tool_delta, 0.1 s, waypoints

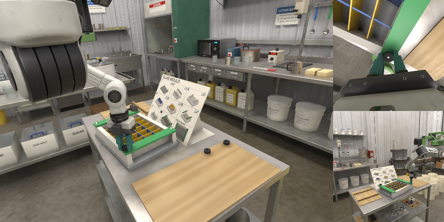R -195 421 647, 0 100 0, 96 0 -26, 29. Base. Camera 526, -3 39 92, 100 7 0

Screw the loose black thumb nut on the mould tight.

R501500499500500555471 B500500500
